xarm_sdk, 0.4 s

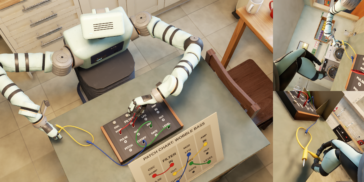R 405 -410 61, 0 0 -100, 96 27 0, 1, tips 15 28 91, 18 45 92, 5 38 53. L 557 -71 236, 24 -59 -77, 32 80 -51, 12, tips 13 -22 105, 13 -57 105, 5 -36 63. Base. Camera 988 -278 1414, -40 21 -89, 49 87 -2
right.set_servo_cartesian([404.8, -410.1, 60.7, 179.9, 0.1, 105.6])
right.set_gripper_position(5)
right.move_thumb(15.5, 28.5, 90.6)
right.move_index(17.9, 45.5, 91.8)
right.move_middle(5.5, 37.7, 53.1)
left.set_servo_cartesian([556.9, -70.7, 235.6, -146.4, 22.2, 172.1])
left.set_gripper_position(126)
left.move_thumb(12.9, -21.8, 104.7)
left.move_index(12.8, -56.6, 105.1)
left.move_middle(5.5, -36.2, 62.6)
base.move(0.0, 0.0, 0.0)

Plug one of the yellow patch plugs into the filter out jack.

right.set_servo_cartesian([404.8, -410.2, 60.8, 179.9, 0.1, 105.6])
right.set_gripper_position(2)
right.move_thumb(15.8, 34.2, 88.2)
right.move_index(17.5, 39.0, 87.8)
right.move_middle(5.5, 37.5, 53.3)
left.set_gripper_position(125)
left.move_thumb(12.6, -21.3, 103.9)
left.move_index(12.7, -56.4, 105.1)
left.move_middle(5.4, -36.3, 62.7)
base.move(0.0, -0.1, 0.0)
